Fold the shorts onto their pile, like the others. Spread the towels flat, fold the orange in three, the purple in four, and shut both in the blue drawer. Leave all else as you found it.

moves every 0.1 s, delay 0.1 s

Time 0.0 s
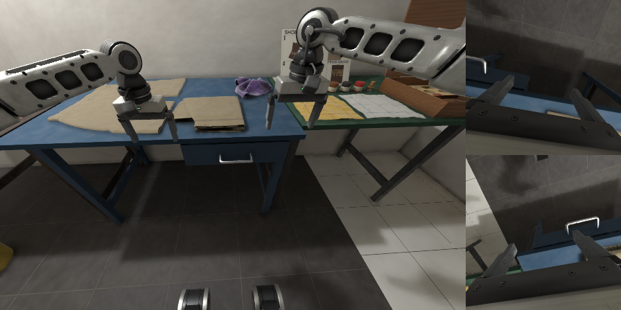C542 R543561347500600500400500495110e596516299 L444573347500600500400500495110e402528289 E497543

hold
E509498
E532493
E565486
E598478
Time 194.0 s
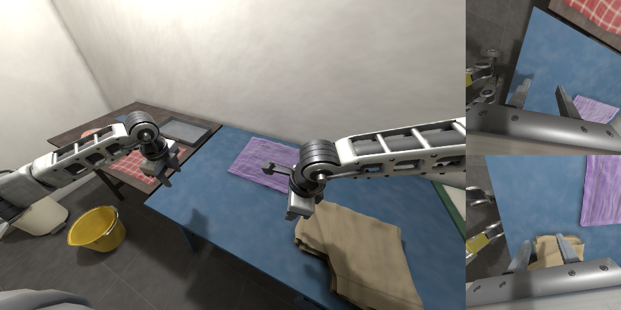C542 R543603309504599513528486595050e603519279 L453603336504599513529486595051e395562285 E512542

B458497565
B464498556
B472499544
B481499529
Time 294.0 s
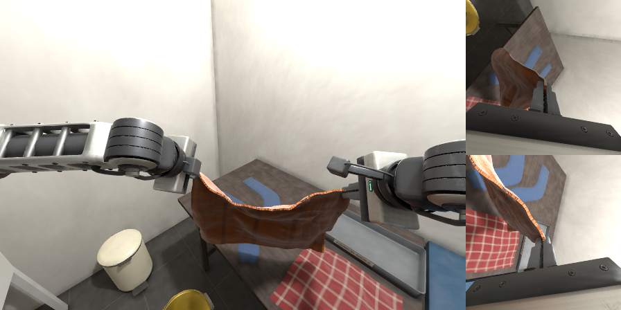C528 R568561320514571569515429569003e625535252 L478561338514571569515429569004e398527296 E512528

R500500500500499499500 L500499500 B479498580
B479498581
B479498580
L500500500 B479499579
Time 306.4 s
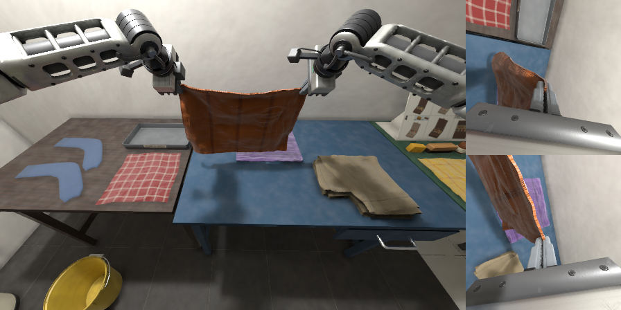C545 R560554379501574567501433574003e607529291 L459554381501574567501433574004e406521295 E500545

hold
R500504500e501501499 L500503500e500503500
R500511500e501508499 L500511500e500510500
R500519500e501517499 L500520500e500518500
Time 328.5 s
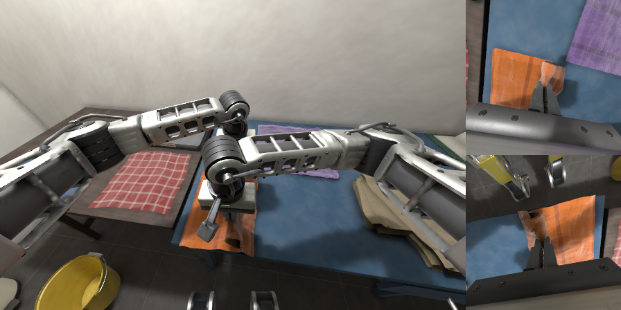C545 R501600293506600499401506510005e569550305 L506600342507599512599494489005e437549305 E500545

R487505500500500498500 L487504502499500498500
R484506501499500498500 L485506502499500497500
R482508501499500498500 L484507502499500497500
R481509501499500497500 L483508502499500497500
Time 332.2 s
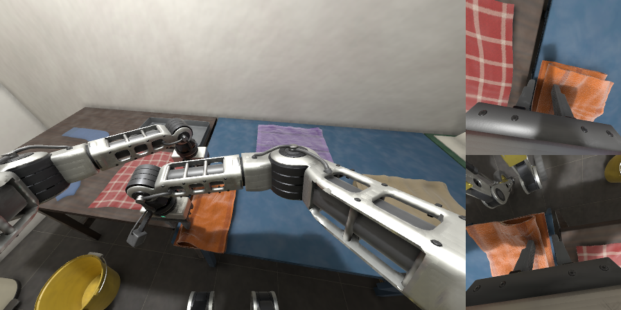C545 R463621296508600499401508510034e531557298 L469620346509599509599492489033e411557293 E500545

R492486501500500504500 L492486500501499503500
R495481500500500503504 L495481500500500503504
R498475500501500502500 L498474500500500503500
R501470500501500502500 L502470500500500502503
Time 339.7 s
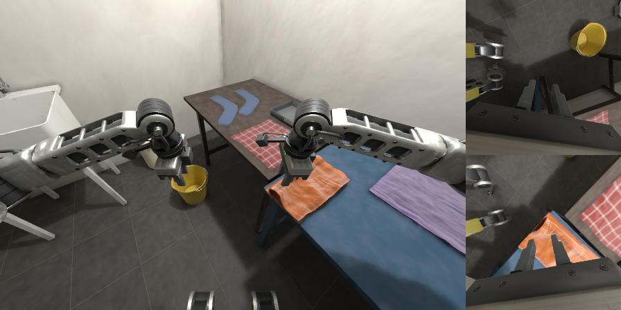C545 R541596321500600509500491600032e607549288 L466596321500600509500491600031e402555287 E500545

B456500500
L500500500 B469500500
B486500500
B498500496
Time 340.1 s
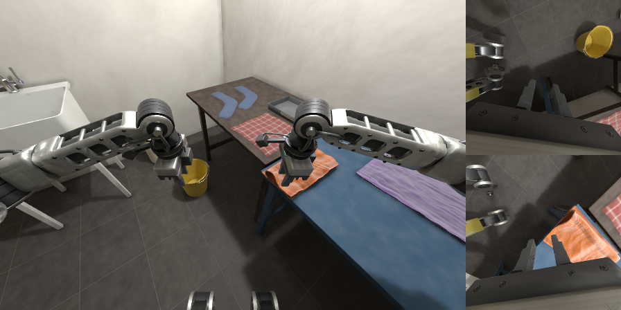C544 R541596321500600509500491600032e607549289 L466596321500600510500490600031e402555287 E500545

B503500488
B502500478
R501500499 B500500468
L501500500 B500500459
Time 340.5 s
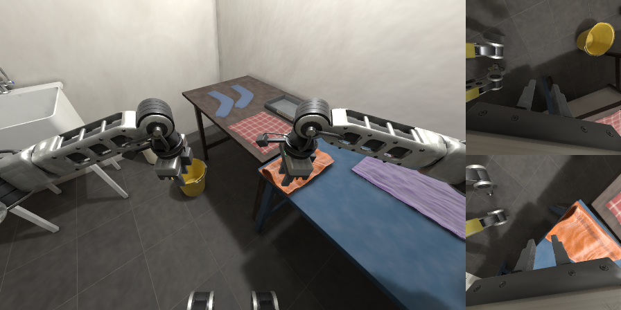C545 R541596321500600509500491600032e608549286 L466596321500600509500491600031e403555288 E500545

B500500451
R501500500 L501500501 B500500443
B499500436
B499500431
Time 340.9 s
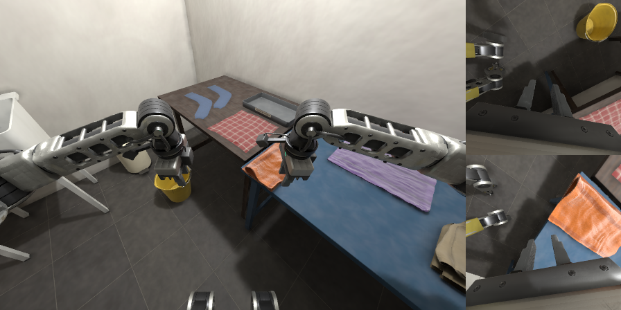C545 R541596321500600509500491600032e609549285 L466596321500600509500491600031e404555290 E500545

B500500426
L500500500 B500500422
B500500420
B500500419
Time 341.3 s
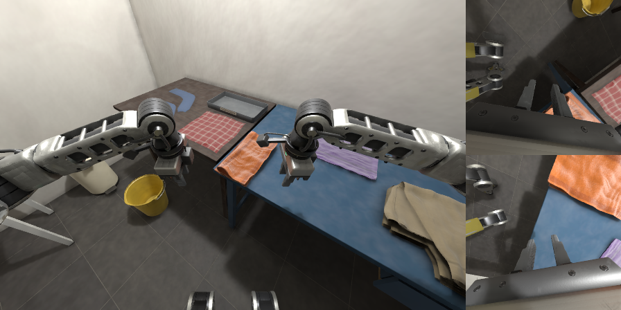C545 R541596321500600509500491600032e609549284 L466596321500600509500491600031e404555290 E500545

B500500419
B500500420
B500500422
B500500426
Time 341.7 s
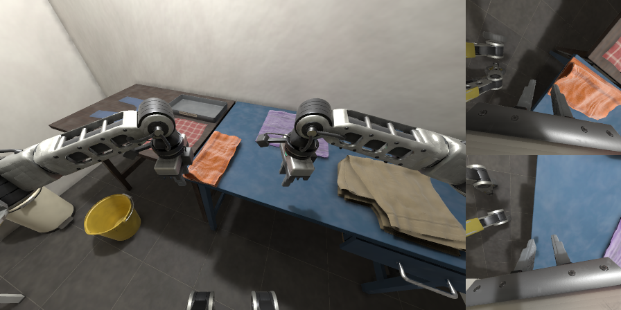C545 R541596321500600509500491600032e609549285 L466596321499600509500491600031e404555290 E500545

B500500430
B500500436
B500500442
B500500450
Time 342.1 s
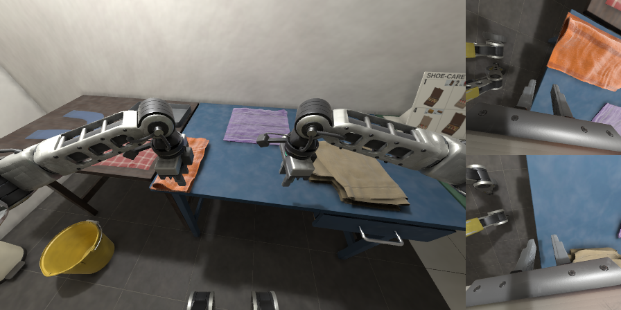C545 R541596321500600509500491600032e607549288 L466596321499600509500491600031e402555287 E500545

B500500458
B500500467
R499500500 B500500477
L499500499 B500500487
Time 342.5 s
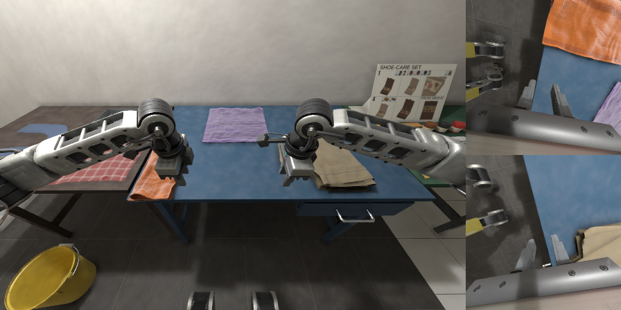C545 R541596321500600509500491600032e607549287 L466596321499600509500491600031e402555288 E500545

B502500495
L499500500 B511500499
B525500501
B539500501
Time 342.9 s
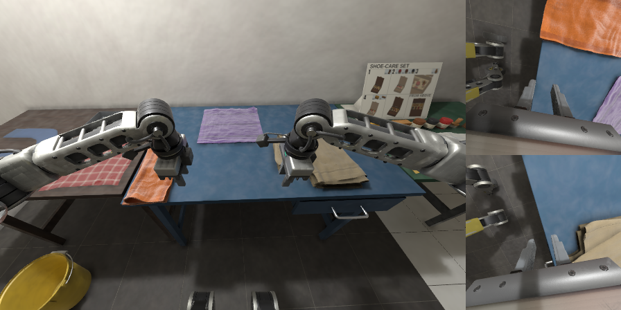C544 R541596321500600509500491600032e607549290 L466596321500600510500490600031e402555289 E500545

B550500501
B557500500
B558500500
B554500500
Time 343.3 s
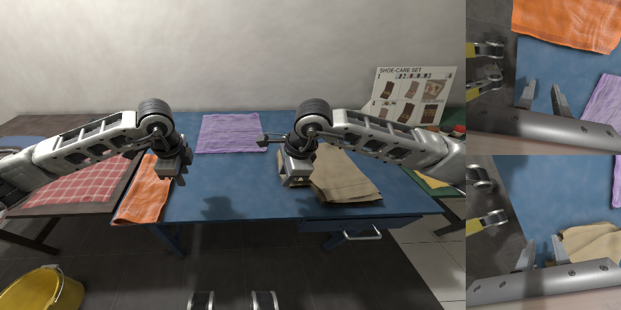C545 R541596321500600509500491600032e607549291 L466596321500600509500491600031e402555290 E500545

B545500501
B532500501
B517500500
hold
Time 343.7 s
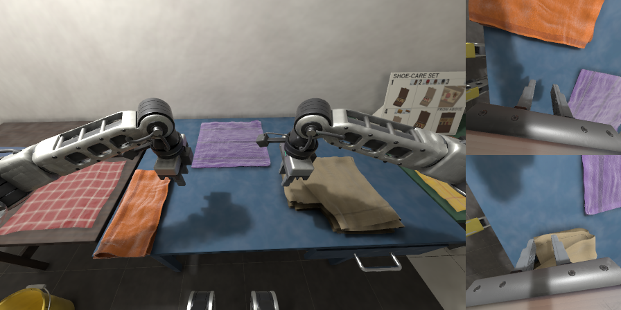C545 R541596321500600509500491600032e607549288 L466596321500600509500491600031e402555287 E500545

hold
hold
hold
hold
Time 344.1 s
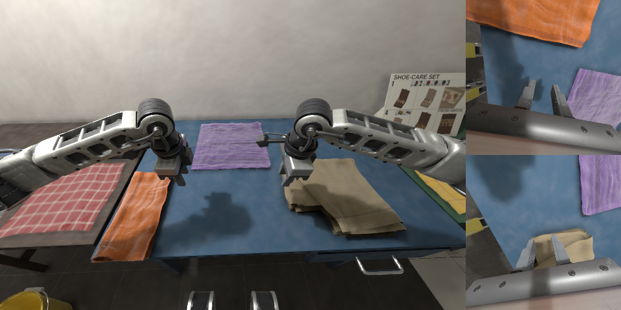C545 R541596321500600509500491600032e607549288 L466596321500600509500491600031e402555287 E500545

hold
R499501505 L501501504
R497502510 L502502510
R495503517 L503503516
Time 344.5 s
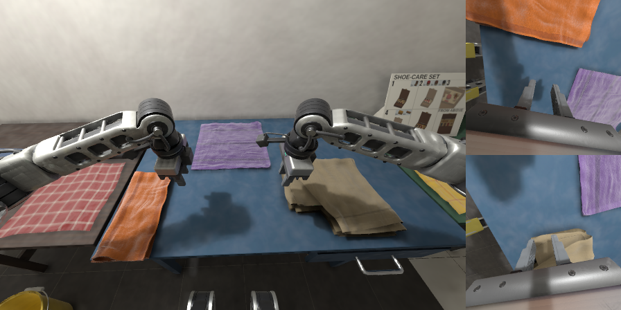C545 R541596322500600509500491600032e607549288 L466596322500600509500491600031e402555287 E500545

R494504522500499500497 L503504520500499500500
R493506526500499500497 L504506524
R492508528500499500500 L504508527500499500497
R492510528500499500500 L504510527
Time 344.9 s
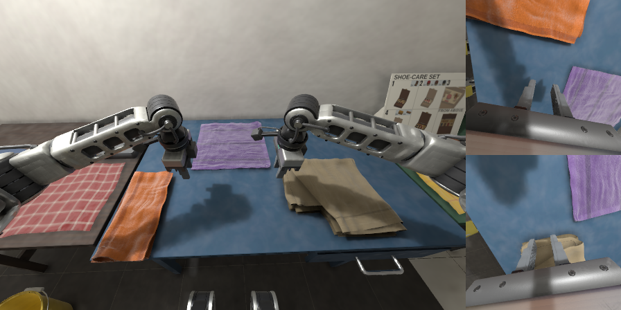C545 R538598332500600509499491600029e600550293 L468598332499600509499491600029e407556291 E500545

R493511527 L503511525500499500500
R494512527500499500500 L503512524
R494513526 L503513524
R495514524 L503514524500499499500
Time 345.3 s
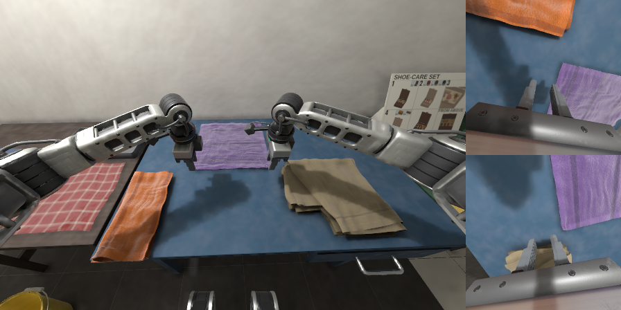C545 R535603343500600508498492600029e594551296 L469603341499600508498492600028e412556294 E500545

R495515523 L502515522
R496516522500499500500 L501516521
R497517522500499500497 L501517521500500500497
R498517521500500500500 L500517520
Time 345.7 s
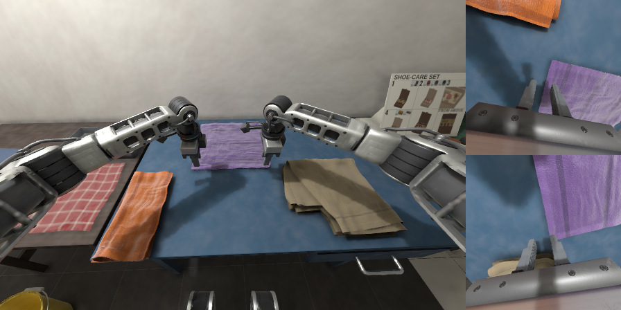C545 R533610354500600507497493600029e584553300 L470610352500600508497492600028e420558297 E500545

R498518520 L500517519499500500500
R498519519499500500500 L500519519498500500500
R499520519497500500500 L500520519497500500500
R499520514497500500500 L499520515498500500500
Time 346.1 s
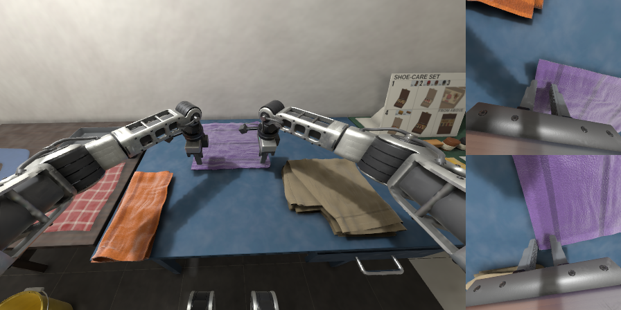C545 R532618363500600506497494600026e574555303 L470618361500600505497495600025e429559300 E500545

R499519509498500500500 L499519509498500500500
R500516504 L500516504
R500511502 L500512502
R500506501
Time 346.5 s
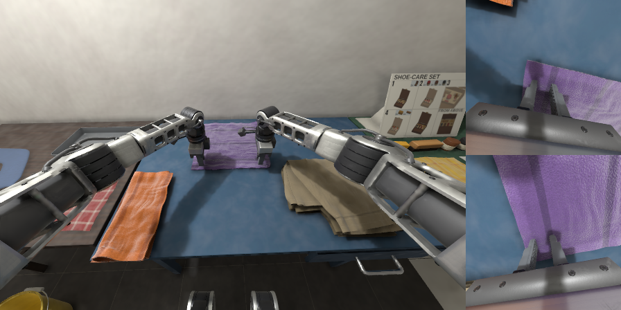C545 R532625366500600503497497600026e568556303 L470625364500600502497498600025e434560301 E500545

R500502500500500500497 L500502500501500500497
R500502500500500500508 L500502500500500500496
hold
hold
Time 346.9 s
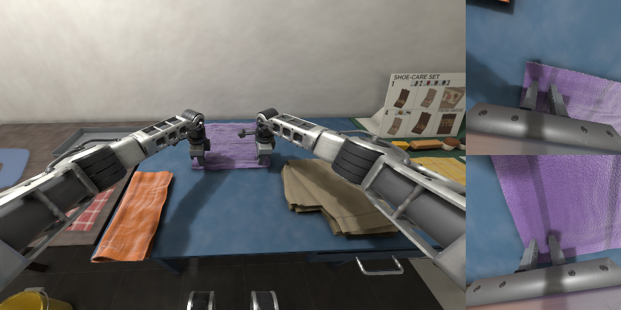C545 R532626366500600503497497600024e567557303 L470626364500600502497498600022e435560301 E500545

L499502500500500500503
hold
hold
hold
